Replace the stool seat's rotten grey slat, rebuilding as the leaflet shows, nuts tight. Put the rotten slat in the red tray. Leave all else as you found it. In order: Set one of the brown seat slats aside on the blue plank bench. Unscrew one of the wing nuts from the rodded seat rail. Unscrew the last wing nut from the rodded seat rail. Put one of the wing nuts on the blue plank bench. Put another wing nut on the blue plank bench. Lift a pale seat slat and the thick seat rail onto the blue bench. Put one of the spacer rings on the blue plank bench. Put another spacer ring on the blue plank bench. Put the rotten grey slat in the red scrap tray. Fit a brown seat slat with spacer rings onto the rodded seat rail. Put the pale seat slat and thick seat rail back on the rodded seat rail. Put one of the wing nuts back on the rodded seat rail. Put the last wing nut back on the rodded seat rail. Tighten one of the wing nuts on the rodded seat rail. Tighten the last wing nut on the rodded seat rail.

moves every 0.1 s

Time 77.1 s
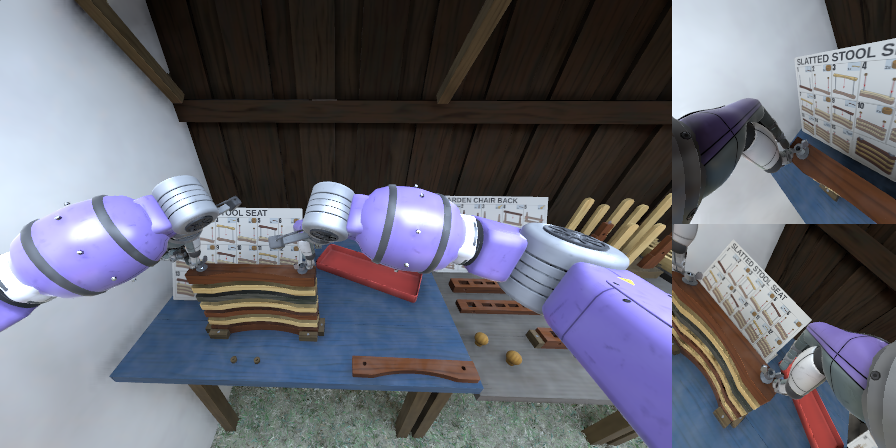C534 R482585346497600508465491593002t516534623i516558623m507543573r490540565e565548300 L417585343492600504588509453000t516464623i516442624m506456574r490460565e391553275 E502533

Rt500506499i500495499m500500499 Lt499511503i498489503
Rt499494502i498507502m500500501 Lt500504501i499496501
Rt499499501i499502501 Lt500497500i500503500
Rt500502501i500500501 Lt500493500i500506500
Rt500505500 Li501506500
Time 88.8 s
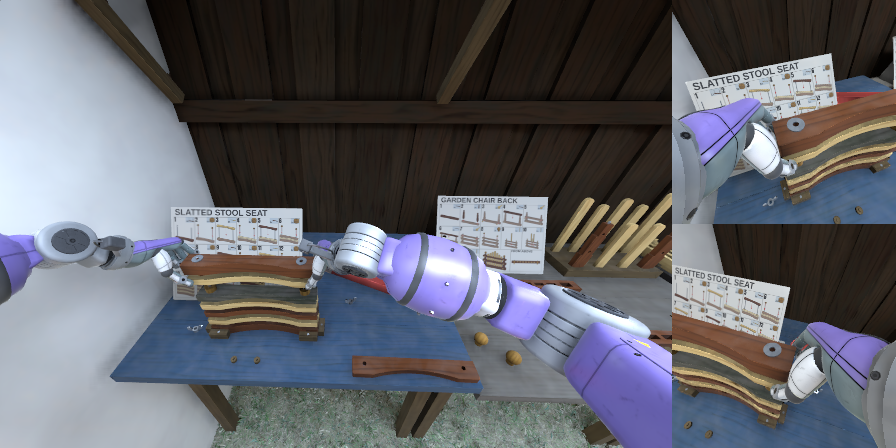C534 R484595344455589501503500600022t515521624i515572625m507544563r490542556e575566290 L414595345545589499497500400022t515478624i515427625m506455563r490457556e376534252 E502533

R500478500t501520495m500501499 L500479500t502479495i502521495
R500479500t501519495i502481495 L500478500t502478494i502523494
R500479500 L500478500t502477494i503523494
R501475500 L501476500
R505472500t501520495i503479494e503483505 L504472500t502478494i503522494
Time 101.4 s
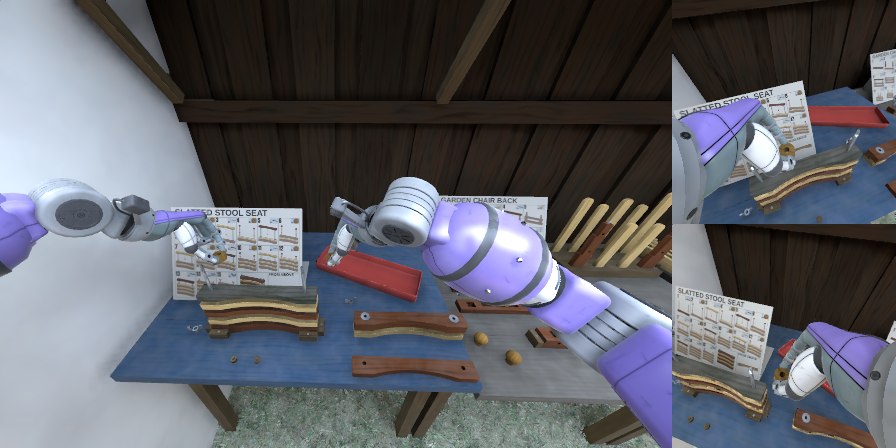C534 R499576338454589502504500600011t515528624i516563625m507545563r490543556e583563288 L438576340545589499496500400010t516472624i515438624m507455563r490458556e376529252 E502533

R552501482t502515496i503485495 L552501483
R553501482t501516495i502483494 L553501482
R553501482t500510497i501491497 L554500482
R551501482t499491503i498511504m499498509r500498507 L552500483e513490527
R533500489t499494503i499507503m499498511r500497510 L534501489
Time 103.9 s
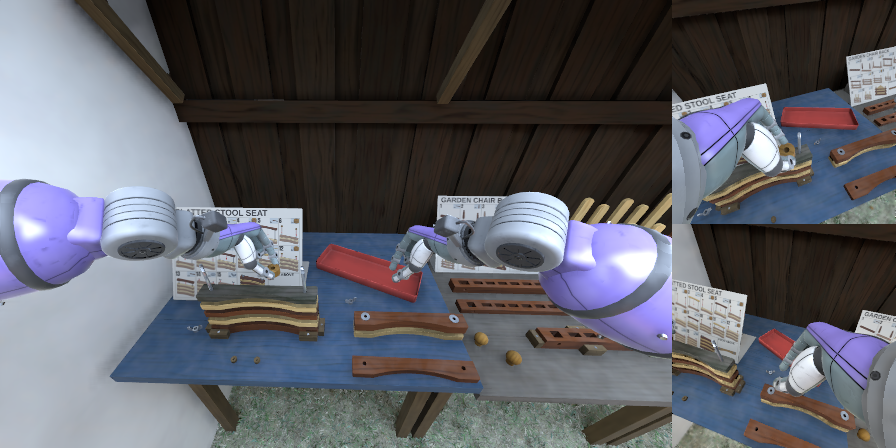C534 R528577328455589501503500600005t515532625i515561625m506543574r490540566e610558264 L467577331545589498496500400010t516472624i515438624m507455563r490458556e382525265 E502533

hold
hold
R512508494500500499500t500497500i500503500
R526518489500500497500t500491500i500509500 L502500499
R538527483500500495500t500488500i500512500 L513500495
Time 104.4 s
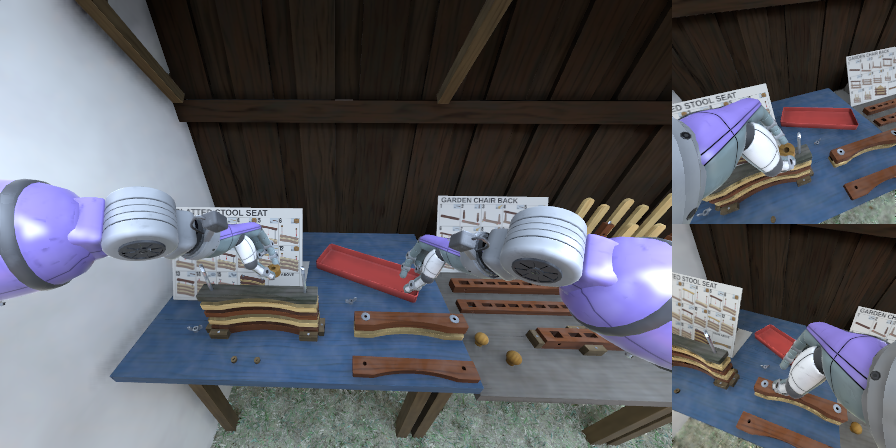C534 R535582325457590501503500600013t515527625i515567625m506543574r490540566e614557258 L468577330545589498496500400010t516472624i515438624m507455563r490458556e382525265 E502533

R544531480500500495500 L525500492
R549534479500500494500 L536501489
R549534479500500494500 L542503486
R549535478499500494500 L545508485e528496536
R548535478499500494500 L544513486e532499537
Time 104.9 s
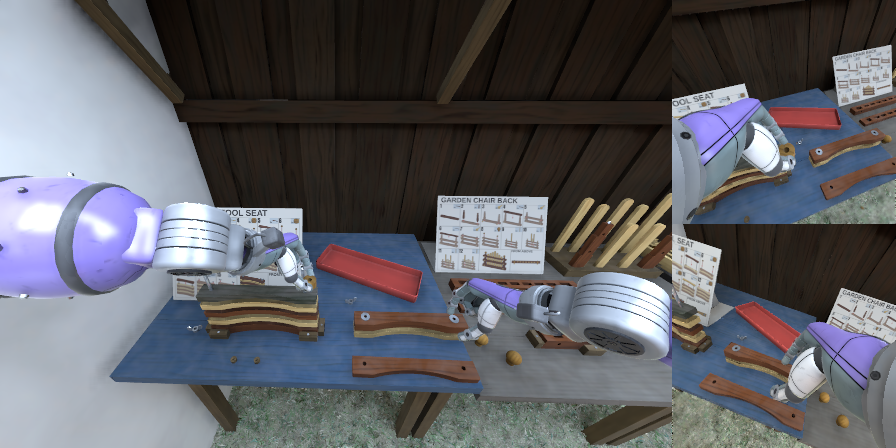C534 R561600314467595501503500600024t515520625i515574625m506543574r490540566e624543234 L488579324545589498496500400010t516472624i515438624m507455563r490458556e391523278 E502533

R546537477500500494500 L542520488e534507536
R543539475500501494500 L539525489e535515532
R537542471498505491500 L533533491e533522527
R532545469497509488500 L528538493e530528523
R525547468497512487500 L521542496e525532517
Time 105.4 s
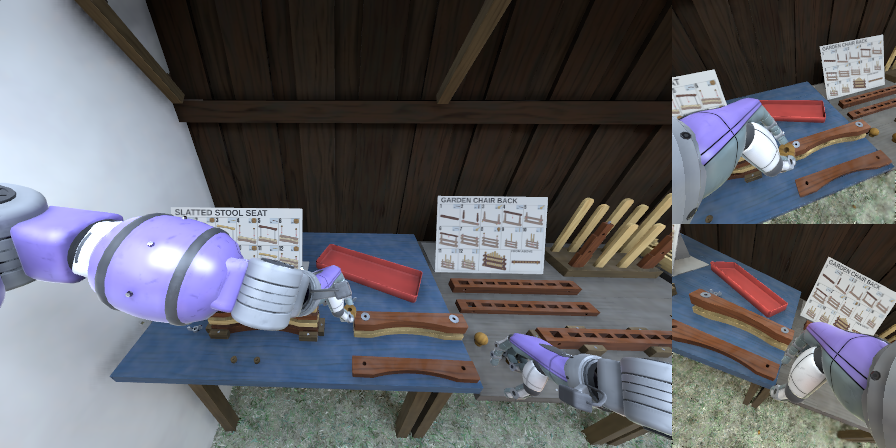C534 R582623299483599500512502599024t515520625i515574625m506543574r490540566e625532225 L506595319545589498496500400010t516472624i515438624m507455563r490458556e409531295 E502533

R521547467498513487500 L516544498e521533511
R518549466498514487500 L514546498e518534506
R516552467497514486500 L512548498e516535503
R511554469496513487500 L510548499e515535501
R507555472495511489500 L509547500e515533499
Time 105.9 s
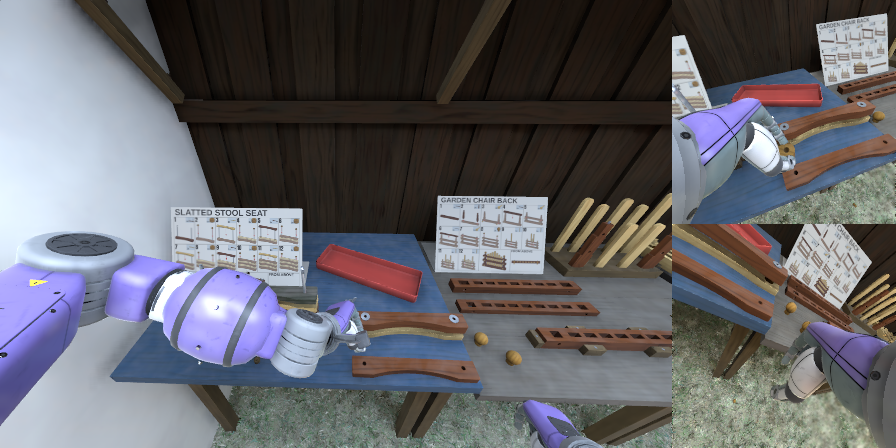C534 R591650281505600496536502593024t515520625i515574625m506543574r490540566e624547227 L513621318545589498496500400010t516472624i515438624m507455563r490458556e419550298 E502533

R503557475493510491500 L508543500e514530498
R499558477492509492500 L507537500e512526497
R496560479491509494500 L505529500e509520497
R494560481491509494500e474549511 L503521500e506514497
R493561482491509494500 L500518500
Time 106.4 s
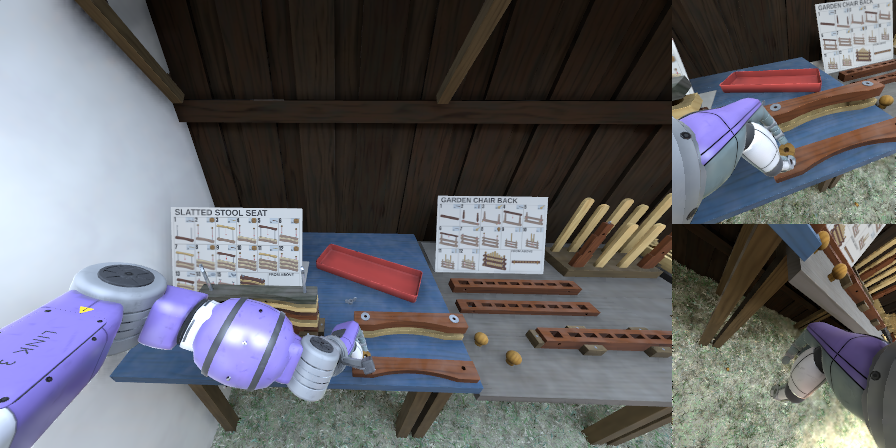C534 R590682269516597479552510585024t515520625i515574625m506543574r490540566e614573232 L516637318545589498496500400010t516472624i515438624m507455563r490458556e425562297 E502533

R493559483491508494500 L500516500
R493560481491508494500 L500510500
R494557482491508495500
R494550484492507496500e457535508
R496539488495506496500e462527508 L500500500
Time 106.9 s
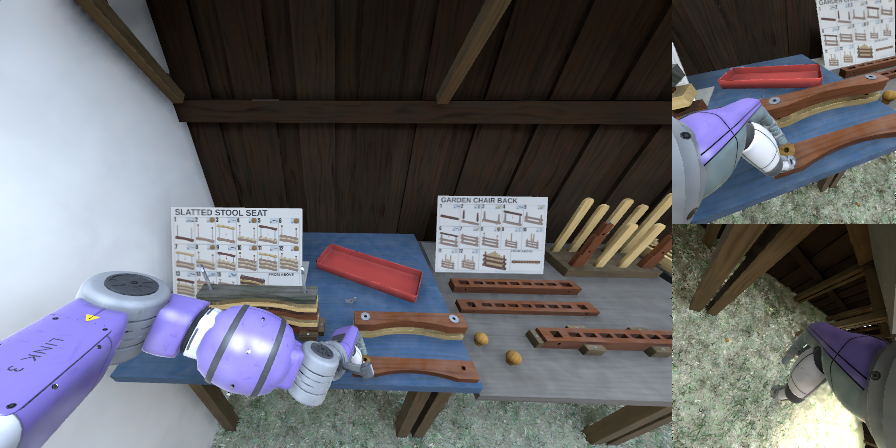C534 R587711259520590462564517575024t515520625i515574625m506543574r490540566e593596235 L516640319545589498496500400010t516472624i515438624m507455563r490458556e425565296 E502533

R498522494498503497500
R499508497499501499500
hold
hold
L500502500
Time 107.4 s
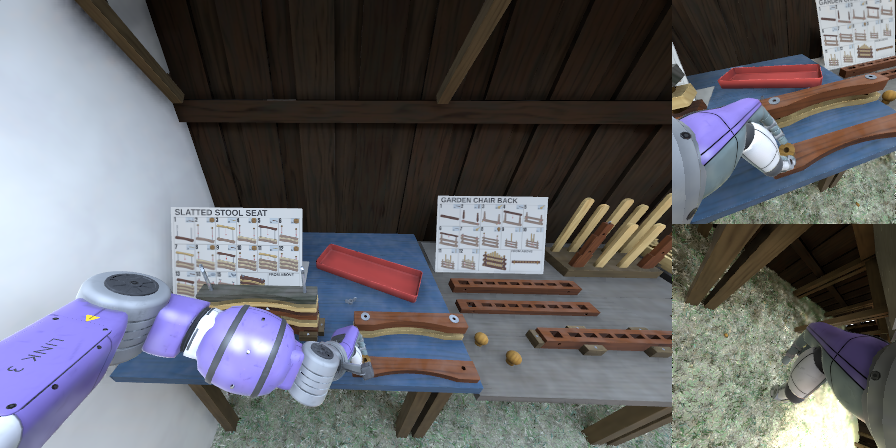C534 R587715258520589460566517573024t515520625i515574625m506543574r490540566e587600236 L516641318545589498496500400010t516472624i515438624m507455563r490458556e425565296 E502533

L501502501
L501502500
L501502500
L500502500
hold
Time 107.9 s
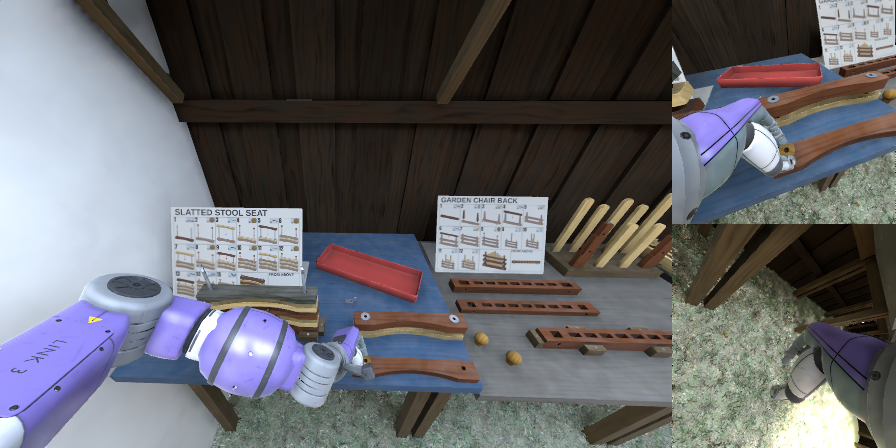C534 R587715258521589460566517573024t515520625i515574625m506543574r490540566e587600236 L516642318545589498496500400010t516472624i515438624m507455563r490458556e426566296 E502533

L499501500
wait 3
Lt500490498i501508498
Lt501500500i500501500
Lt500501500i500499500
Lt500501500i500499500
Lt500502500i500498500
Lt500502500i500498500
Lt500509500i500490500m500502503r500501503
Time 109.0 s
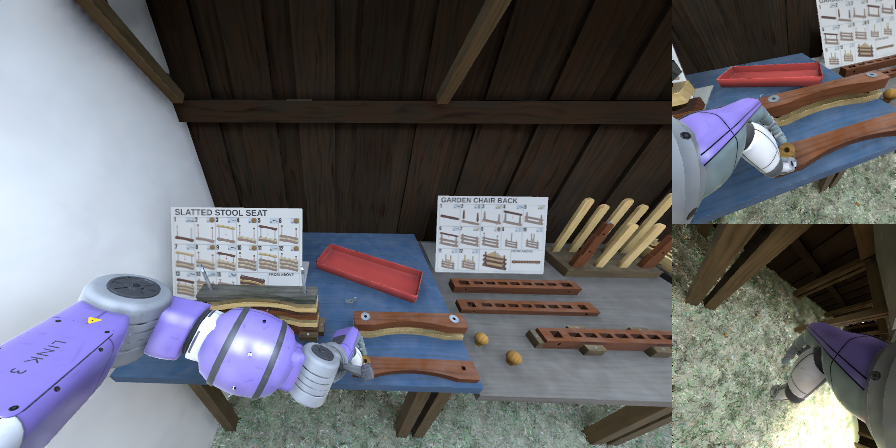C534 R587715258521589460566517573024t515520625i515574625m506543574r490540566e587600236 L516642318545589498496500400015t516475624i515435625m507455563r490458556e426566295 E502533

Lt500513500i500485500m500500506r500501505
Lt500512500i500486500m499500506r500501505
Li500491500m499500506r500501506
Lm500501505
Lm500501504r500501503
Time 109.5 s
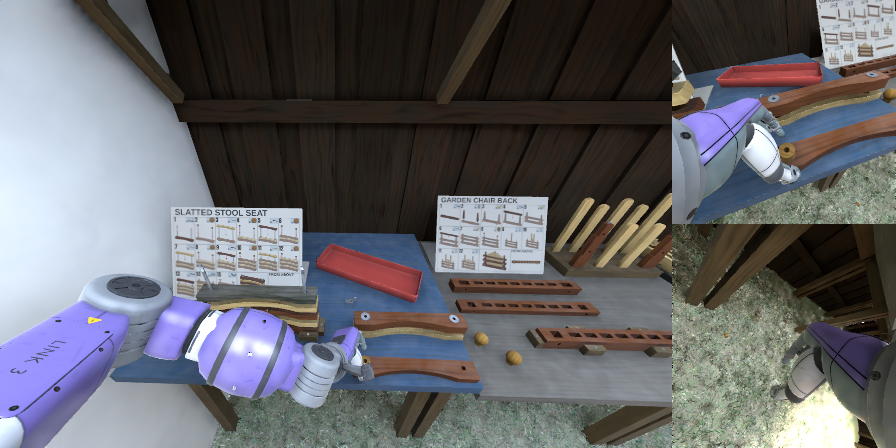C534 R587715258521589460566517573024t515520625i515574625m506543574r490540566e587600236 L516642318545589498496500400036t516488624i515418625m506456572r490459564e426566295 E502533

Lr500500502
hold
L499492500m500500501
L497478500t499500500e494484505
L489467497500500501500e486475504
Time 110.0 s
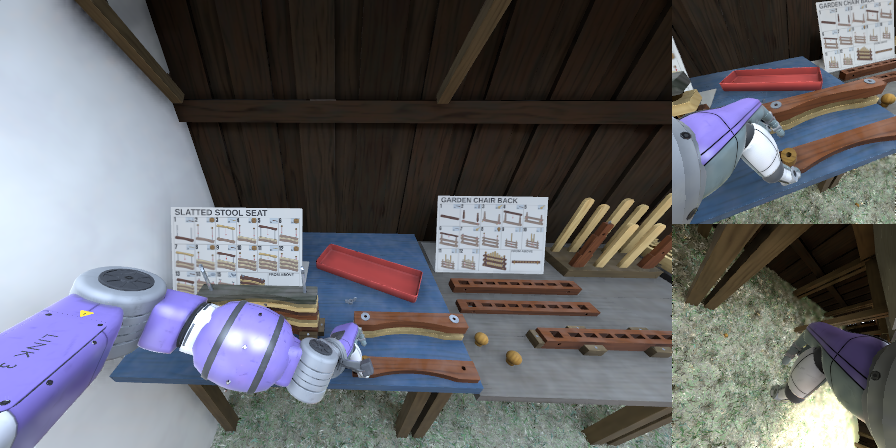C534 R587715258521589460566517573024t515520625i515574625m506543574r490540566e587600236 L515636318545589498496500400036t515489624i515418625m506457574r490459566e425563296 E502533

L477463490500500502500e476472500
L465472481500500504500e468477493
L456488472500500506500e464487486
L452500468500500507500e463494479
L451505468500500507500e463496475
